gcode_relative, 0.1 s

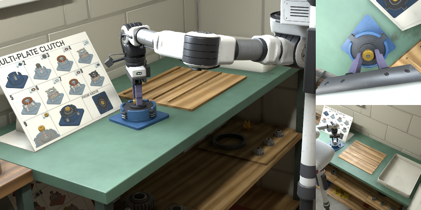R 689 195 68, 0 0 -100, 74 -67 0, 38. Base. Camera -336 1479 649, 56 -76 -35, -82 -58 -6

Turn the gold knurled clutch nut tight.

G91 G1 X0.0 Y0.0 Z0.0 A0.0 B0.0 C11.5 S37.8
